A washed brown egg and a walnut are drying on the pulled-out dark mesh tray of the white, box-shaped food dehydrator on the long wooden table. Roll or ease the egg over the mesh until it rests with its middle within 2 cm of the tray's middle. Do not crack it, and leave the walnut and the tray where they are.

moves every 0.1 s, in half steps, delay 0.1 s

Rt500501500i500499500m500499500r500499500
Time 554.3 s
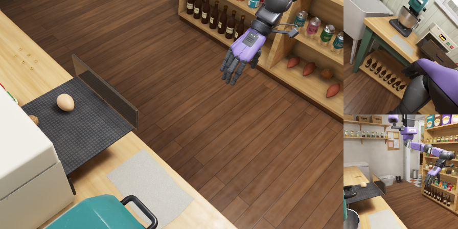C551 R567686440500600501427500432093t515490622i521603619m504605623r487605619l472601598e556620522

R484496481500500497500t500509500i500492502m500491500r500491500l500494503
R457488452499500492500t500512500i500490503m500488500r500488500l500492504
R428482430498500490500t500511500m500488500r500489500l500492504
R415478424496500489500t500511500i500491502m500488500r500490500l501494503
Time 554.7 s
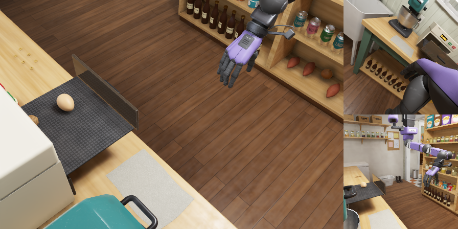C551 R561685434503600500427503432081t515500622i521595621m504595623r488595620l472595602e553621519

R410474430497502492500t500511500i500490501m500488500r500489500l501493503
R399470437497504495500t500510500i500489501m500488500r500489500l501491503
R397470448497506497500t500507500i500486500m500488500r500490500l500490503
R393472455497508500500t500505500i500487500m500488500r500489500l500489503
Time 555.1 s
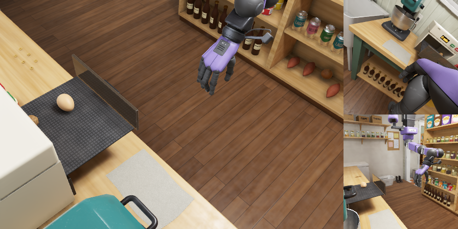C551 R543679420508600498426505433056t515512622i521583623m504581623r488583620l473586605e541623511

R391470464497510500500t500505500i500489500m500489500r500488500l500489502
R389468470497510503500t500506500i500495500m500494500r500494500l500490501
R389468473497512503500t500507500i500495500m500497500r500495499l500495500
R392464475497510503500t500508500m500499500l500497500
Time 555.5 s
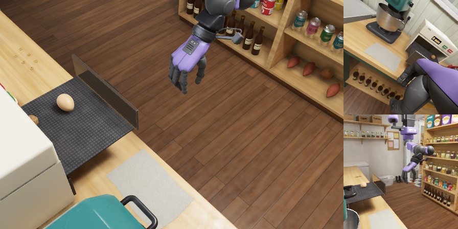C551 R520673413507600496422503438037t515518622i521571623m504569623r488571620l472573608e530623505

R389462476496510502500t500499500m500499500r500498500
R389462478496508502500t501510497i500493499m500496499l500499500
R389462481495508503500t500504500i499500500m500499500
R390462484493508502500t501510498i500496499m500498499
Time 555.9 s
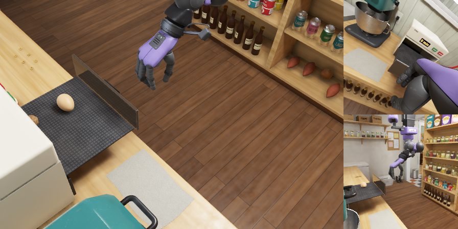C551 R498666408506600493418501443025t516526621i521565623m504567623r488569620l472571608e518620500

R387466490493510502500t501516495i500493498m500496498
R385472493496510502500t499499500i500502500m500502500
R384482497497510503500t499494502i500505501m500503501
R382492502497508503500
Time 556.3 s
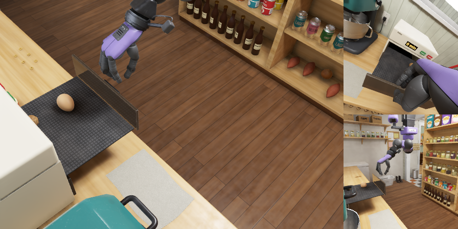C551 R475659406504599489414498449016t516534620i521564622m504566622r488569620l472571607e507619497

R383506507496508505500
R385518511496508505500
R390532514497508503500
R395538515497506503500
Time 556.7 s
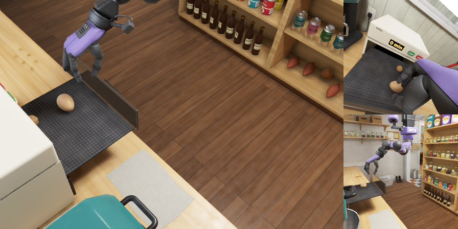C551 R451661407501599487412495454026t515527622i521568623m504568623r488569620l472571607e494623497

R408542518499506504500
R423538518499504504500
R451526511
R478512504
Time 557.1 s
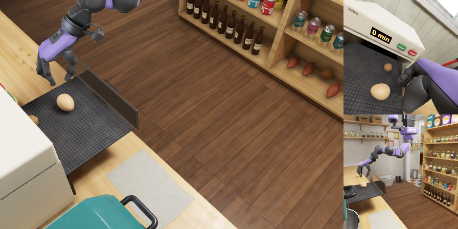C551 R433669411498599486410492457026t515527622i521568623m504568623r488569620l472571607e484631500

hold
hold
R502504501
R499524507500506500500
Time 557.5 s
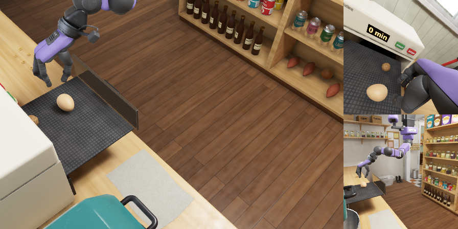C551 R432670411498599486410492457026t515527622i521568623m504568623r488569620l472571607e483633500

R500546513503510500500
R501558508503510500500
R502554501503508500500
R504542493
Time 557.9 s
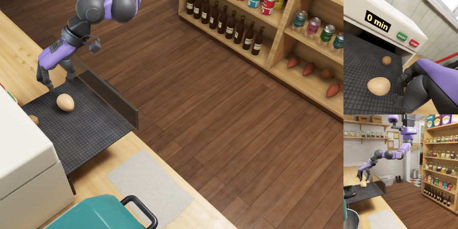C551 R432679412498599487408493462026t515527622i521568623m504568623r488569620l472571607e483636501

R507526485
R511512478
R511504475496498502500
R512500471493494502500
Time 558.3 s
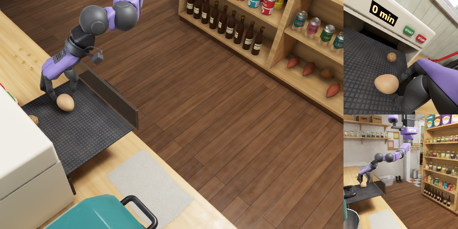C551 R433684409497599488407493463026t515527622i521568623m504568623r488569620l472571607e484633500

R513500469490490502500
R514498462487488502500
R516500461487488502500
R514500465489490504500
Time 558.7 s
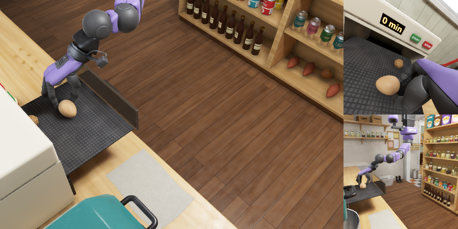C551 R436684402497598481410489457026t515527622i521568623m504568623r488569620l472571607e484634501

R511500472490492502500
R506502484
hold
hold
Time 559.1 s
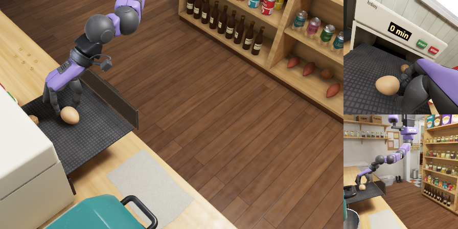C551 R438684397497597476412485454026t515527622i521568623m504568623r488569620l472571607e484635501

R500500500
hold
R499498502
R494490510
R489478519t500496500i500504500m500504500r500504500l501501500
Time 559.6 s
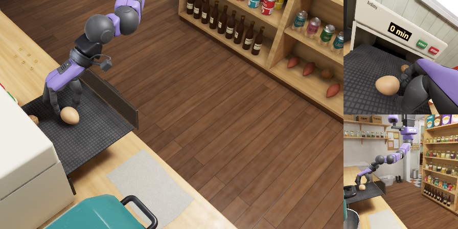C551 R438683397497597475412485454026t515527622i521568623m504568623r488569620l472571607e484635501

R487454521t500488500i500513500m500512500r500512500l500511499
R490432518t500480500i500520500m500518500r500518500l500518497
R496416517t500475500i500524498m500522500r500521500l499521494
R500414521t500475500i500524496m500525500r500523500l499520492
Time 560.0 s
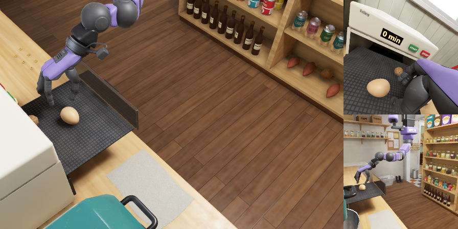C551 R436675401497597475412485454048t515517622i521580623m504579623r488580620l472581607e484638502

R504416522t500482500m500519500r500515500
R504422520r500508500l500508496
R504450511r500504500
Rr500504499
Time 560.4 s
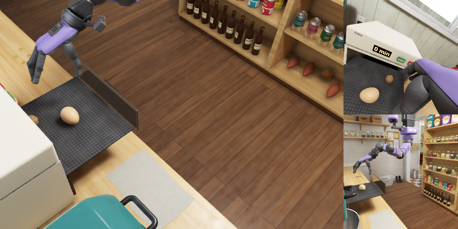C551 R436658405497597475412485454093t515492623i521603619m504604623r487602620l472600599e485633500

R500500503
hold
R500500500
hold
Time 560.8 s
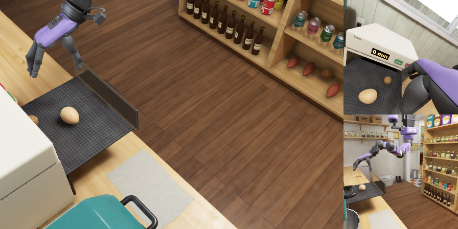C551 R436655406497597475412485454093t515490622i521603619m504605623r487606620l472602598e485631500

hold
hold
hold
hold
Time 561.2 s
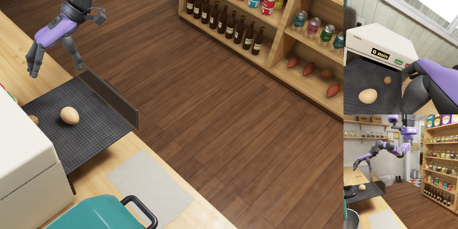C551 R436656406497597475412485454093t515490622i521603619m504605623r487606620l472602598e485631500

hold
hold
hold
hold
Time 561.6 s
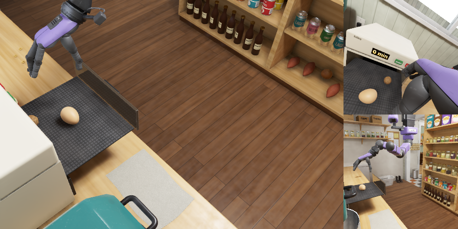C551 R436656406497597475412485454093t515490622i521603619m504605623r487606620l472602598e485631500

done
